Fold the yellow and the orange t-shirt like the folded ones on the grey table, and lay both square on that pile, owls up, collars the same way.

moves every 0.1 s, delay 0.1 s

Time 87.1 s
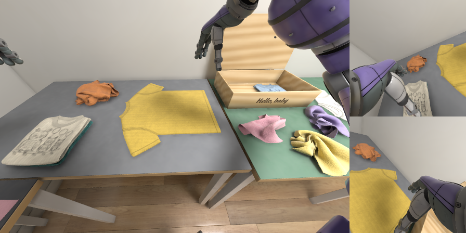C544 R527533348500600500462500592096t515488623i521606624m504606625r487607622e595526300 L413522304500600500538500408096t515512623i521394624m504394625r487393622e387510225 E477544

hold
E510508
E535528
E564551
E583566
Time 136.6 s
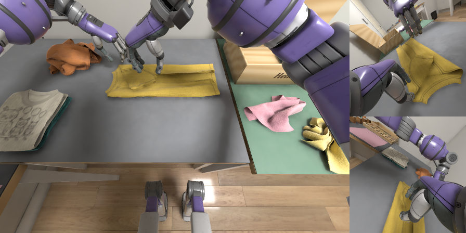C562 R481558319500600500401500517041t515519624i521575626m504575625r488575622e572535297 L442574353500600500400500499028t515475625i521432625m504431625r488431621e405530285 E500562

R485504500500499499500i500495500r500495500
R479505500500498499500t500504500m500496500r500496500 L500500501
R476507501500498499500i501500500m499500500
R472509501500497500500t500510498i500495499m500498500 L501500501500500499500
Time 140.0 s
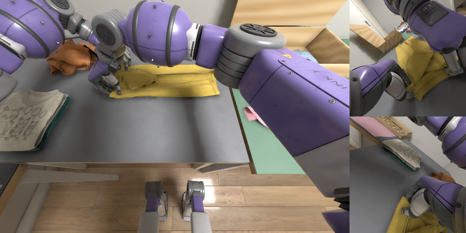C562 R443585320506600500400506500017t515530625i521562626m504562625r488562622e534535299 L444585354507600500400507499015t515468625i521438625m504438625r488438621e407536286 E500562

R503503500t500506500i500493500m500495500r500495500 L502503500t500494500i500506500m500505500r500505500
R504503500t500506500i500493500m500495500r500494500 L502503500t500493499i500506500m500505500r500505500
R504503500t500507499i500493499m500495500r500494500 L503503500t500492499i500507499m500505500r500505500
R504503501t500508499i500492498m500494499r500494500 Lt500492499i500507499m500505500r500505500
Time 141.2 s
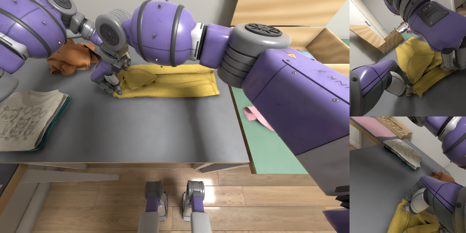C562 R445585319507600500400507500000t514538625i520553626m504552625r487547622e536535300 L445584354507600500400507499000t515460625i522446626m505448625r487453622e407536286 E500562

hold
R500502500 L500503500
R502498500 L501499500
R504493500 L503493500
R506486500 L506487500
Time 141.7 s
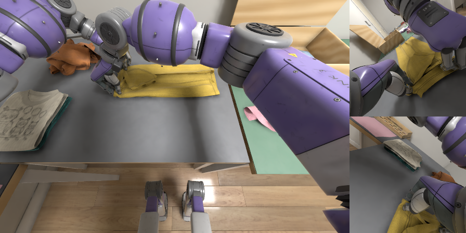C562 R445584319507600500400507500000t515539625i521554627m504552625r487547622e536535299 L446584354507600500400507499000t515459625i522447626m505448625r487453622e407536286 E500562

R507481500 L508482500500499500500
R509479500 L509478500
R511479500 L510477500500499500500
R513477500e512485503 L512477500500499500500e499487501
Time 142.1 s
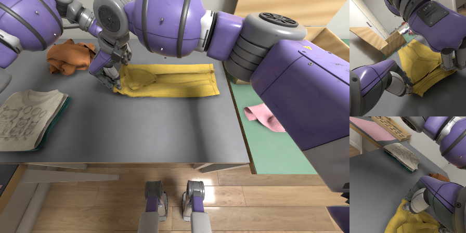C562 R449576319507600500400507500000t514539625i521554627m504552625r488547622e539532300 L449576354507600500400507498000t515459625i522447626m505448625r487453622e407533286 E500562

R515477501 L514478500500498500500
R516478500 L515478500
R517479500 L517479501500499501500
R519480500499500501500 L519480501500499501500
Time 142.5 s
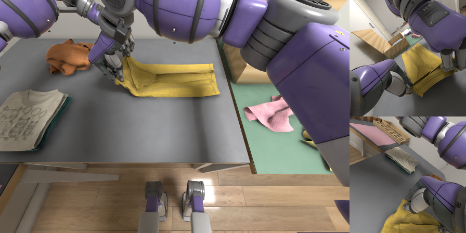C562 R455567319507600500400507500000t514539625i521554627m504552625r488547622e545526301 L455567354507600500400507496000t515459625i522447626m505448625r487453622e407528287 E500562

R522481500 L522480500500498501500
R524481500500500502500 L523481500500498502500
R524482500 L524482500
R524484500500500502500 L525484500500499502500
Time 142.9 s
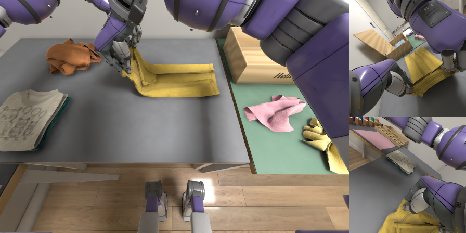C562 R464559319504600500400504500000t514539625i521554627m504552625r488547622e554524301 L464559354504600500400504494000t515459625i522447626m505448625r487453622e410525289 E500562

R524485500e525494496 L525485500
R525487501499500501500e523494496 L525487500500499501500
R524489501499500501500e523496495 L524489500500499501500
R523491500 L523491500500499502500
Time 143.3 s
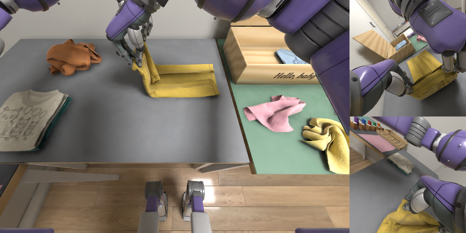C562 R474553320502600500400502500000t514539625i521554627m504552625r488547622e564522300 L474553354502600500400502492000t515459625i522447626m505448625r487453622e415521292 E500562

R521492500500500501500 L521492501
R518494500 L517494500500499501500
R514496500 L514496500e508494504
R508498500 L508498500
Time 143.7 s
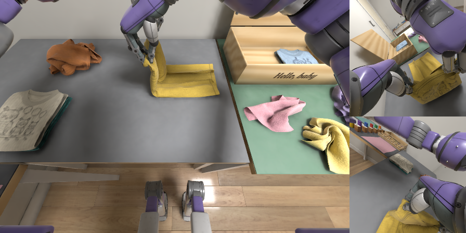C562 R482550320501600500400501500000t514539625i521554627m504552625r488547622e572522298 L482550354500600500400500491000t515459625i522447626m505448625r487453622e420519294 E500562

hold
L500500500
L500500500
R500500500500500501500
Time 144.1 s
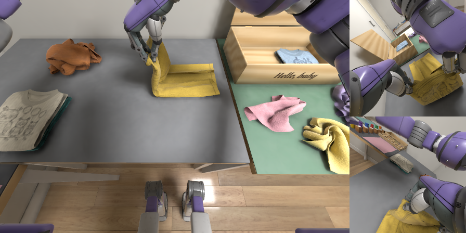C562 R483550320501600500400501500000t514539625i521554627m504552625r488547622e573521297 L483549354500600500400500491000t515459625i522447626m505448625r487453622e421518295 E500562

hold
hold
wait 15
R506500500500500501500 L506500500500499501500
R513500500500500502500 L513501500500499502500
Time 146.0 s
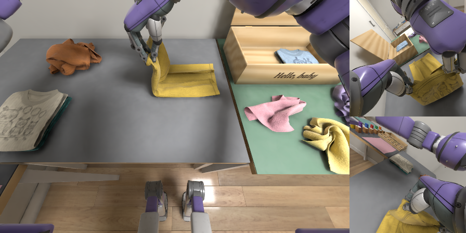C562 R483550320500600500400500500000t514539625i521554627m504552625r488547622e574522297 L483549354500600500400500491000t515459625i522447626m505448625r487453622e421518295 E500562

R520501501500500503500 L520501500500499503500
R522502501500500503500 L522502501500499503500
R524504501500499503500 L524503501500499503500
R526505501500500504500e525507487 L526505501500499503500
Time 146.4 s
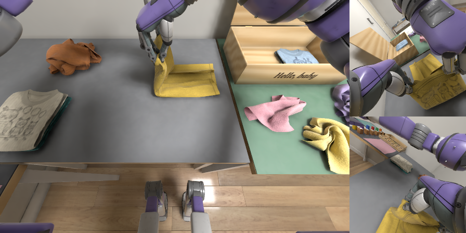C562 R490550320496600500400496500000t514539625i521554627m504552625r488547622e580524295 L490550354497600500401497490000t515459625i522447626m505448625r487453622e426517296 E500562

R528507501500500505500 L529507501499499503500
R529508501499500505500 L529508501500498504500
R529509501499500505500 L528510501500498504500
R529510501500500505500 L529510501500498504500e526496504
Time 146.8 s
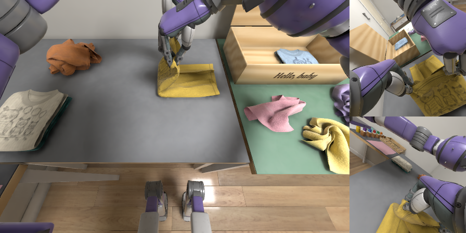C562 R503553320489599499401489500000t514539625i521554627m504552625r488547622e594530287 L503553354491600499401491487000t515459625i522447626m505448625r487453622e438516300 E500562

R528512501500500505500 L529512500499499504500
R528514501500500505500 L528512500500499504500
R526515501500500505500 L524515501500499504500
R524517501500500504500e517508481 L523517501500498504500
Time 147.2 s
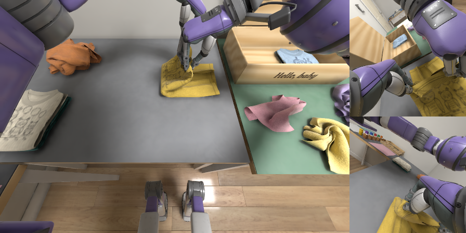C562 R513557321482598500402482500000t514539625i521554627m504552625r488547622e601534281 L513557355486599498402486486000t515459625i522447626m505448625r487453622e447516301 E500562

R523520501500500504500t505534483e515508482 L523520501499498504500
R522522501500500504500e513508483 L522521501500499504500
R519523500499500504500 L519523501500499503500
R517521500500500504500 L516522501500499503500
